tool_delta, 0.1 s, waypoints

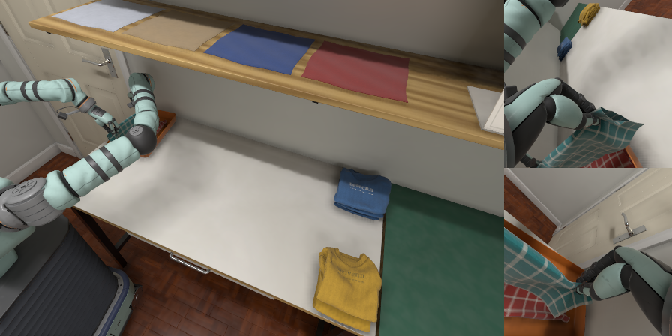R -460 678 960, 5 98 20, -78 -8 62, 0, tips 12 32 105, 18 41 105, 4 40 105. L -513 679 783, 7 99 7, -98 5 21, 0, tips 12 -33 105, 18 -42 105, 3 -39 106. Base. Camera 1641, 4 74 67, 100 -5 0

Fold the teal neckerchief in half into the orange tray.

R479505504499496502501t507541474i495472483m501486491 L478495502498503504500t507458472i497527483m502515490 B500501500
